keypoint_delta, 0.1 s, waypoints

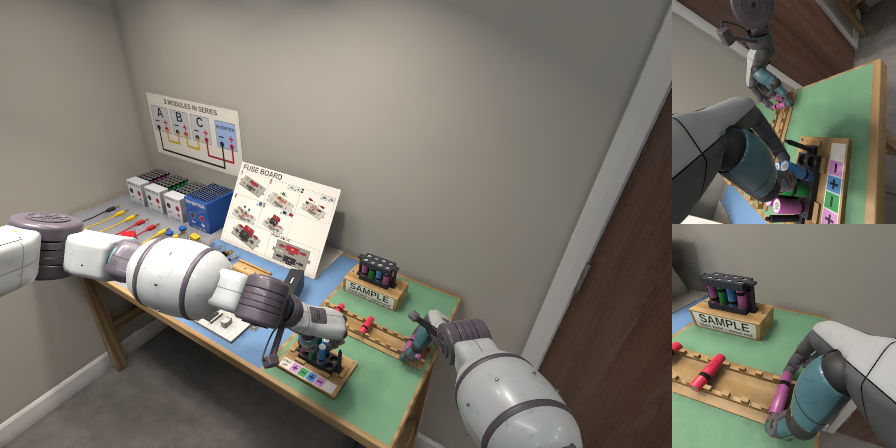R 223 734 662, -40 89 23, 51 0 86, 41, tips 21 14 154, 22 97 155, 9 54 92. L -6 672 594, -4 93 36, -97 5 -22, 4, tips 22 -41 153, 25 -74 155, 9 -55 79. Base. Camera 1622, 2 50 86, 100 -4 0

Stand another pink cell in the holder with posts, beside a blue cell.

R500499499509501516492500487t501514499i502487499m500500495 L501499500502501500493502498t502489497i501510497m500500500 B500500500
